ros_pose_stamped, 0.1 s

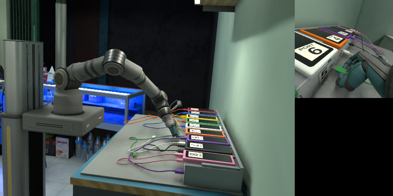R 577 25 879, 52 0 -86, 3 -100 2, 6, tips 15 26 90, 15 50 91, 5 38 54. Base. Camera 618 -1150 1250, -16 97 -17, 98 17 6
pose: {position: {x: 0.5774, y: 0.0253, z: 0.8786}, orientation: {x: 0.963, y: 0.016, z: 0.267, w: 0.007}}
gripper: {position: 0.0060}
thumb: {thumb_x: 0.0153, thumb_y: 0.0255, thumb_z: 0.0903}
index: {index_x: 0.0153, index_y: 0.0503, index_z: 0.0913}
middle: {middle_x: 0.0055, middle_y: 0.0379, middle_z: 0.0540}
base: {forward: 0.0000, left: 0.0000, turn_left: 0.000}

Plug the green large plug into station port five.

pose: {position: {x: 0.5845, y: 0.0249, z: 0.8782}, orientation: {x: 0.963, y: 0.019, z: 0.270, w: 0.006}}
gripper: {position: 0.0000}
thumb: {thumb_x: 0.0159, thumb_y: 0.0288, thumb_z: 0.0892}
index: {index_x: 0.0158, index_y: 0.0471, index_z: 0.0896}
middle: {middle_x: 0.0055, middle_y: 0.0379, middle_z: 0.0541}
base: {forward: 0.0002, left: 0.0000, turn_left: 0.000}
